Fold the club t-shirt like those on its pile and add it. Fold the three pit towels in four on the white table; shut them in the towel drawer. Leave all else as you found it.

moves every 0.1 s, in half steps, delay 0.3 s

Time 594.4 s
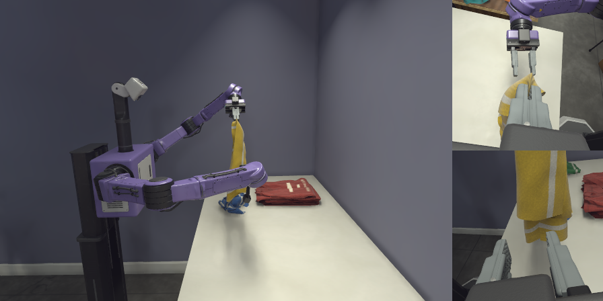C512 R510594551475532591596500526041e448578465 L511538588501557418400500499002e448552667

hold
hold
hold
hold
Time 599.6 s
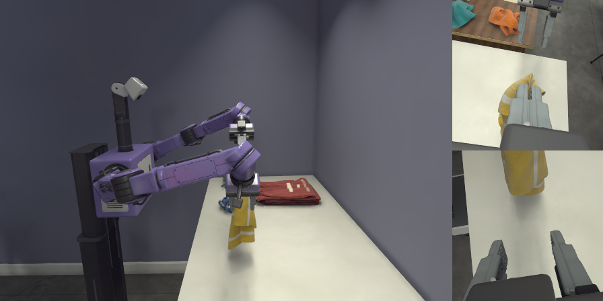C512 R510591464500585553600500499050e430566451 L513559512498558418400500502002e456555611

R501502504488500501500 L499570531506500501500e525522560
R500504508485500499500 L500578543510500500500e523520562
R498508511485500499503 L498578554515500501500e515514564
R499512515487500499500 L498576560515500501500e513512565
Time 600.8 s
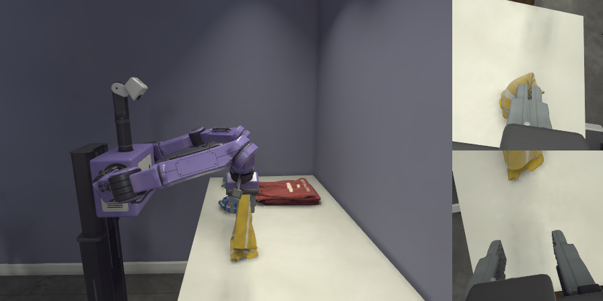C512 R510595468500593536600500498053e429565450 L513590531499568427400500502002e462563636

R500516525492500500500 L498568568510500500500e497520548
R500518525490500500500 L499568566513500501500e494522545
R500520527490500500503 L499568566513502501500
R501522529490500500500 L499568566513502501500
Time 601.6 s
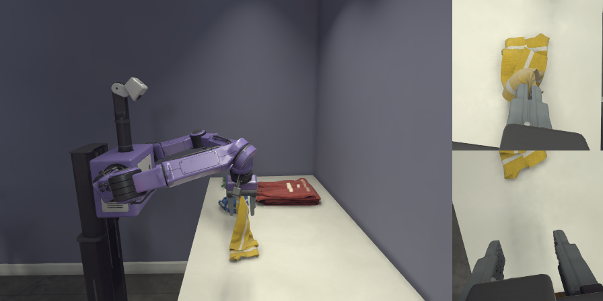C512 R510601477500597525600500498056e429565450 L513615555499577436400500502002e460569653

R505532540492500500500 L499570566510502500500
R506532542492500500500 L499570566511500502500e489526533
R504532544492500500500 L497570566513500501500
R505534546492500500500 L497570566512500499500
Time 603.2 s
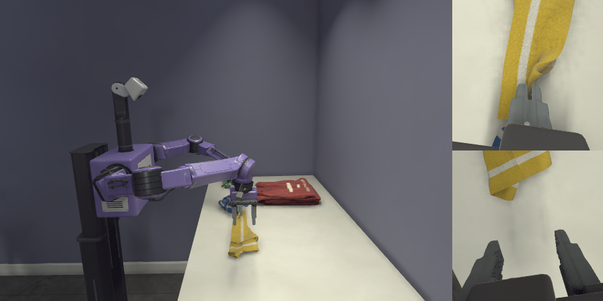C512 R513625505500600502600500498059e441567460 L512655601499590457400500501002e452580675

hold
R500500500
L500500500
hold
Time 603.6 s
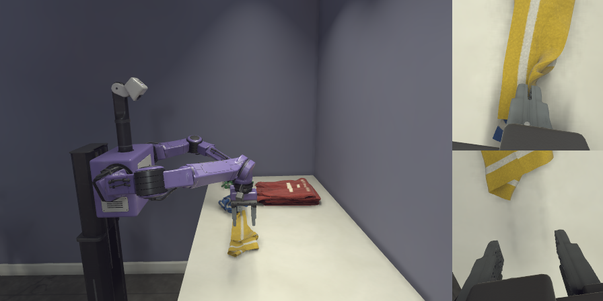C512 R513626506500600500600500499059e442567461 L512656603499591458400500501002e450580677

R500508510
R502518524500502500494
R504534544
R506544560500502500497
R508552570500500500500
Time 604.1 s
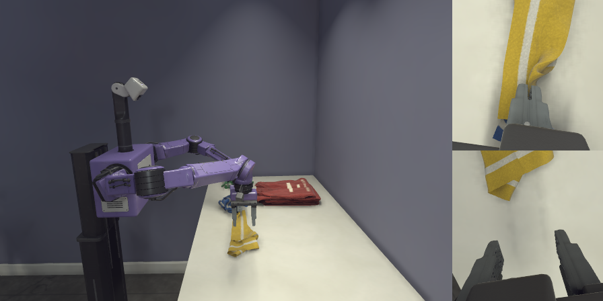C512 R513627507500600500600500499057e443567461 L512656603499591458400500501002e450580677

R507556574500500500496e536522541
R508556576
R508558576500500498495
R508556576
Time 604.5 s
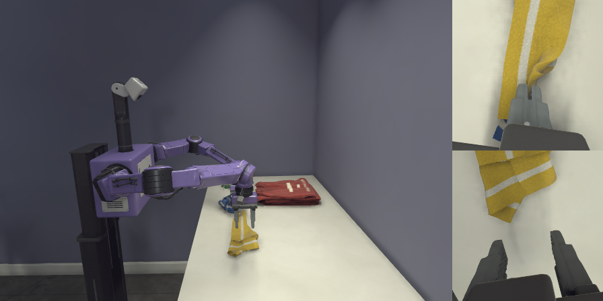C512 R514634516499600500600501498046e447568466 L512656604499591458400500501002e450580677

R507556574
R507548562
R505536548
R503522528
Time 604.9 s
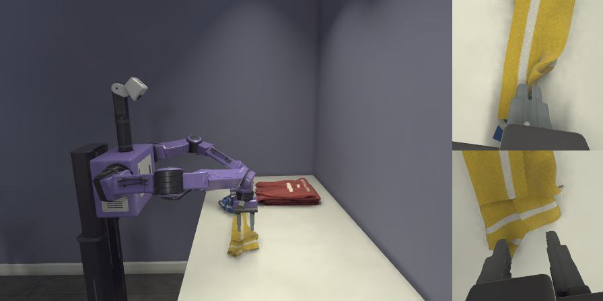C512 R516644529500600499600500498041e453572474 L512656604499591458400500501002e450580677

R499510515502500500500e506514507
Re502510500
hold
hold
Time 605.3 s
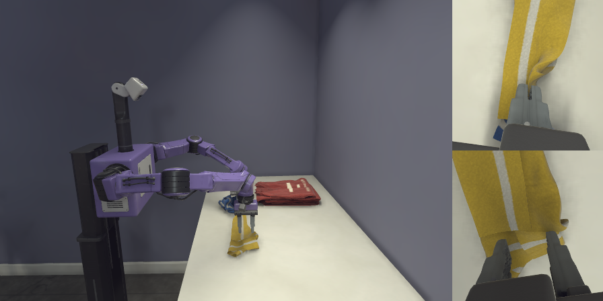C512 R517649537500600499600500498041e457574481 L512656604499591458400500501002e450580677

R501504504500500500497
R500510508500500500495
R499518513
R497524515
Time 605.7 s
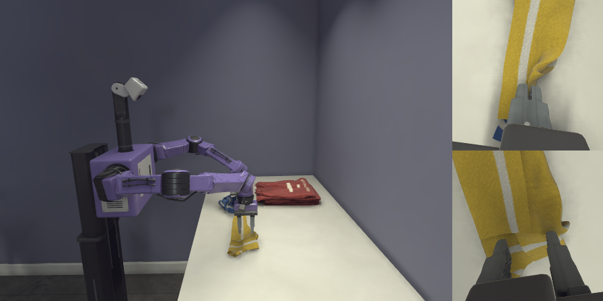C512 R516650537500600500600500498041e457575481 L512656603499591458400500501002e450580677

R495528515
R497530513
R498532511
R499532506500500500497
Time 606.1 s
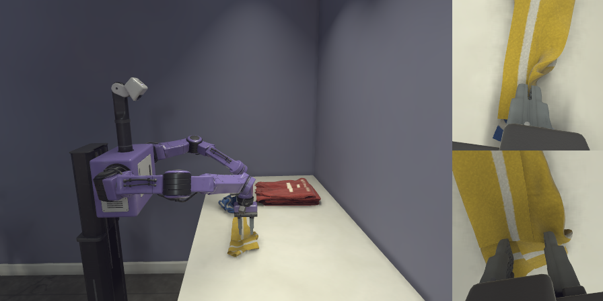C512 R516653539500600500600500498036e458576482 L512656604499591458400500501002e450580677

R499528504
R500520502
R500510502
R500504500
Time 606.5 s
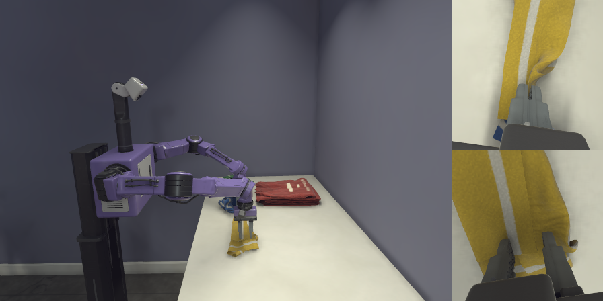C512 R516658541500600500600500498033e459579484 L512656604499591458400500501002e450580677

hold
hold
hold
hold
R498500500500500500494
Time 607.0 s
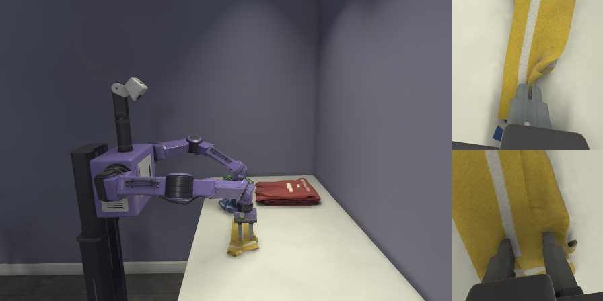C512 R516660541500600500600500498033e459580485 L512656604499591458400500501002e450580677

R494500501500500500490
R492500500
R492498500500500498493
R492498500
R492498500500500500494e499504494
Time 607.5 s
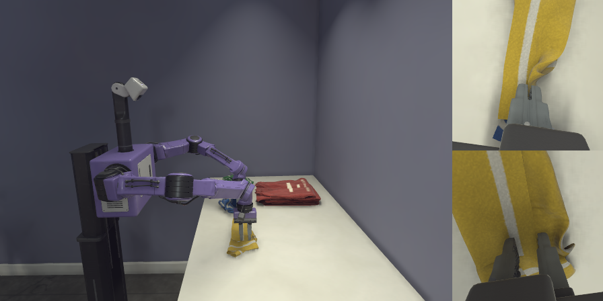C512 R515660541500600500600500498023e459580485 L512656604499591458400500501002e450580677

R490500500
R490500500500500500497
R492498500500500500500
R492498500
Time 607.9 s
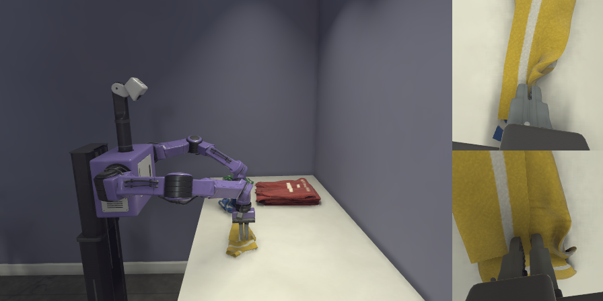C512 R514660541500600500600500498010e459579483 L512656604499591458400500501002e450580677

hold
hold
hold
R500500500500500500495
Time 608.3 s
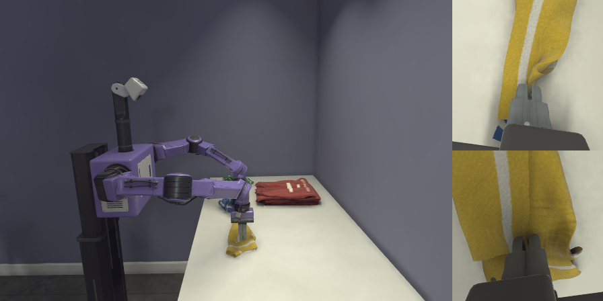C512 R513660541500600500600500498005e458579482 L512656604499591458400500501002e450580677

hold
hold
R498500500
hold
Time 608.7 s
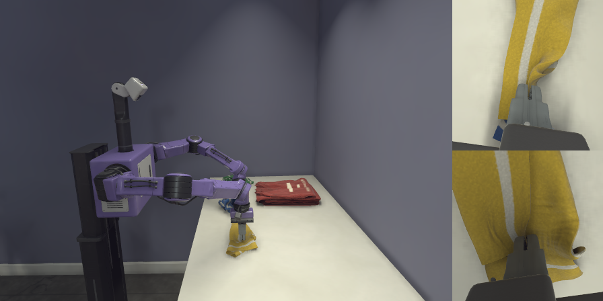C512 R513660541500600500600500498002e458579482 L512656604499591458400500501002e450580677

hold
R500500500
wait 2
L505502497506500499500
L513506495512500499500
L520510491520502499500
L526514490524500498500
L524512488524500498500
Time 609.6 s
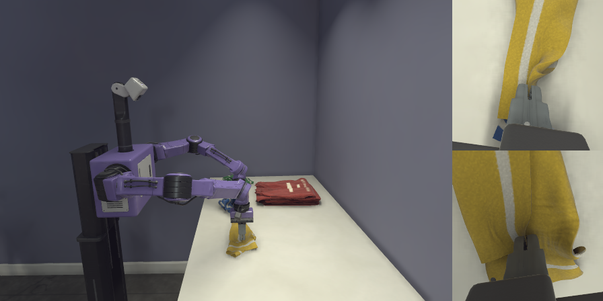C512 R512659541500600500600500498002e458579482 L513656604499591458400500501002e451580676

L519510491518500500510
L511504495512500499508
hold
hold
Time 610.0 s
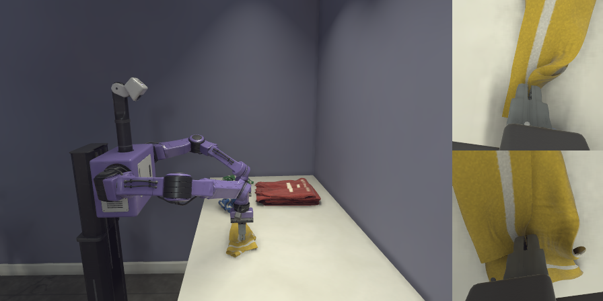C512 R512660541500600500600500498002e458579482 L516658602499595469400500502002e455578669

L500500500500500500510
hold
L500498500500500500510
hold
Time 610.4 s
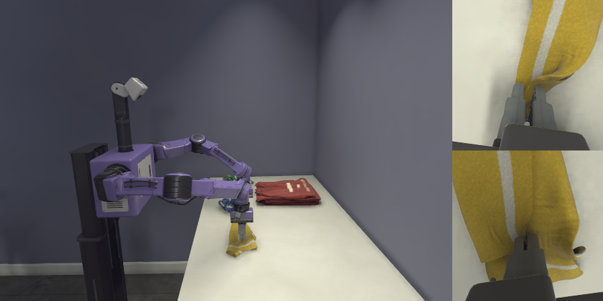C512 R512659541500600500600500498002e458579482 L518659601500597474400500502010e457577666

L500496500
L501490504504500499500
L504482507510500500500
L507470511518500500500
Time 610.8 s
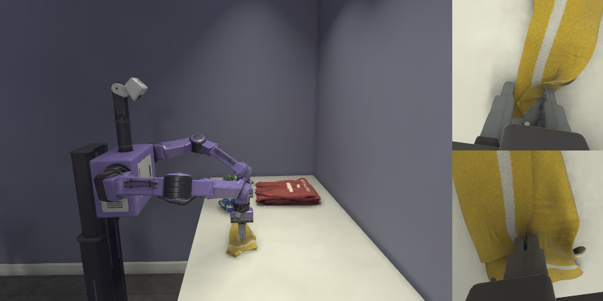C512 R512659541500600500600500498002e458579482 L518659601500597474400500502030e457577666

L510462514527500500503
L510456516531500499500e509464467
L510456516531500499500e509468467
L508462515525500500500
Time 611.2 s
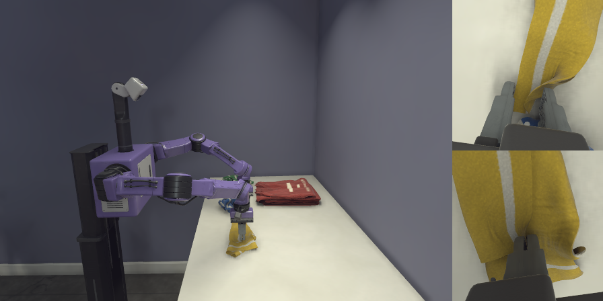C512 R512659541500600500600500498002e458579482 L518656602500598479400500502030e457575664

L507472511518500500500
L504484507
hold
hold
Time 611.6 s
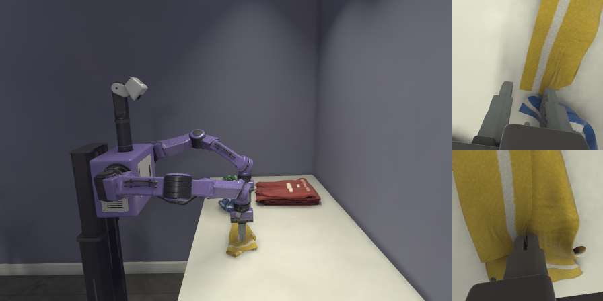C512 R512659541500600500600500498002e458579482 L520649605500600495400500502033e459569659

hold
L498514500
L497530503
L493550504
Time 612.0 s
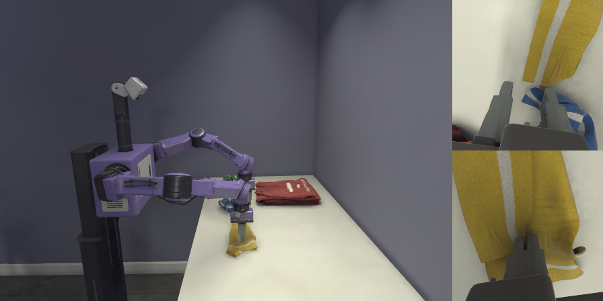C512 R512659541500600500600500498002e458579482 L520647606500600500400500502033e459568658

L493562506
L493558506
L495546503
L497532503
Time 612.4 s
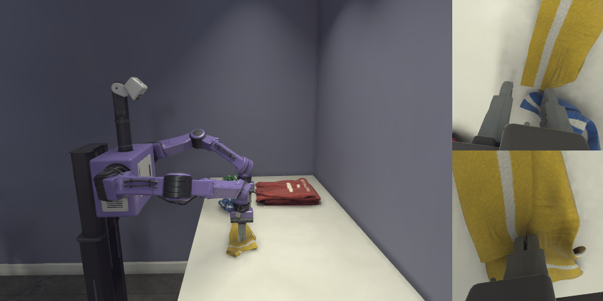C512 R512659541500600500600500498002e458579482 L520652606500600500400500502033e459569658

L498522500
L500516500
L500514500
L500514500
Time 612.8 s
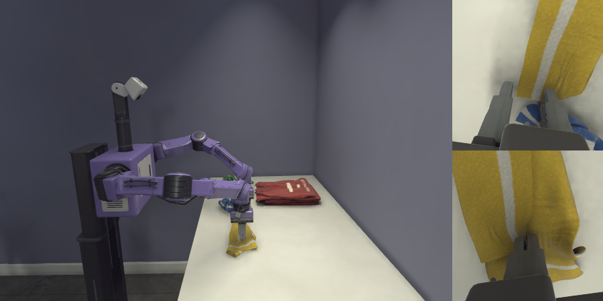C512 R512659541500600500600500498002e458579482 L519660607500600500400500502033e460572658

L500512500e502512500
L500508500e504514499
hold
hold
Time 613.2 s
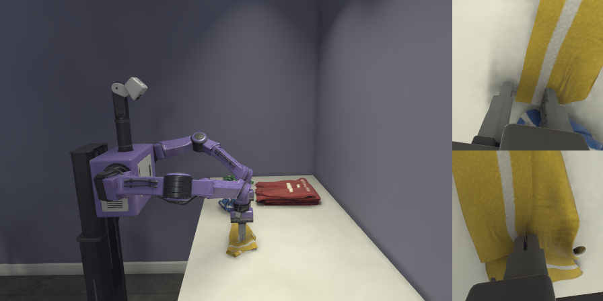C512 R512659541500600500600500498002e458579482 L519662607500600500400500502033e460574657

hold
L496502501500500500494
L494502501500500500489
L492502500
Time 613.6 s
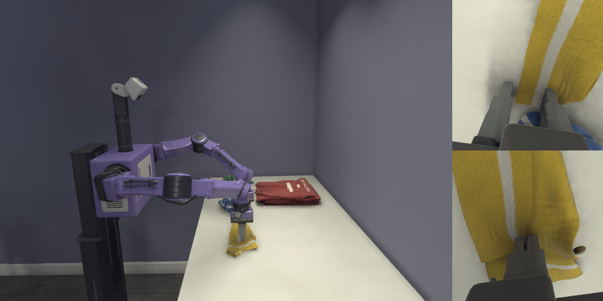C512 R512659541500600500600500498002e458579482 L519663607500600500400500502033e460575657

L492502500500500500493
L492502500
L492502500500500500495
L492502500
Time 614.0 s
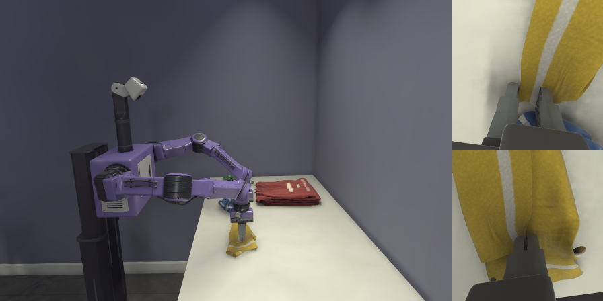C512 R512659541500600500600500498002e458579482 L518663607500600500400500502015e460575658

L492502500500500500497
L490502502
L492502502
hold
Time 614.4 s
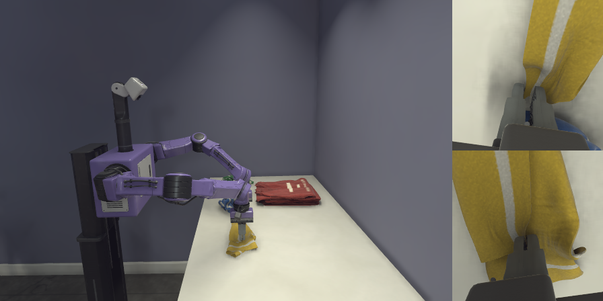C512 R512659541500600500600500498002e458579482 L517663607500600500400500502005e460574659

L496502499
hold
L498502500500500500495
hold
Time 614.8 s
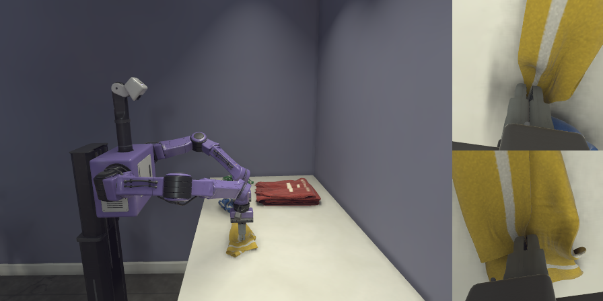C512 R512659541500600500600500498002e458579482 L515663607500600500400500502005e459574659

hold
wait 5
R500498500 L500494500502500501510
R501496498 L502484500502500501516
R503494495 L503470497
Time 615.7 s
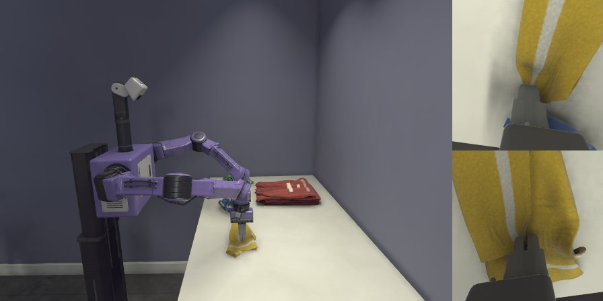C512 R512659541500600500600500498002e458579482 L515663607500600500400500502000e459574660

R504492493 L503460495500500500518
R505490488 L504454491
R506488482 L503454487500500500515
R509488475 L504456481
